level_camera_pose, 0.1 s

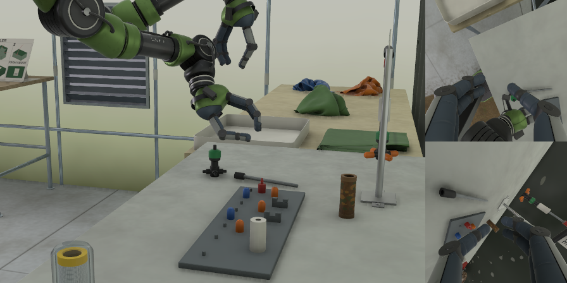R 86 263 1266, 76 50 -42, 65 -65 39, 19, tips 0 -19 145, 12 17 147, -12 18 147. L 54 126 1475, -8 99 7, 75 10 -65, 38, tips 0 28 145, 12 -27 147, -12 -27 147. Base. Camera 380, 0 22 97, 100 -1 0
R521566567576550458565435539019t500500500i500500500m500500500 L514532619492599507575510435038t500500500i500500500m500500500 B500500500

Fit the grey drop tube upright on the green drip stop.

R522567566571552453565427518019 Lt500500501
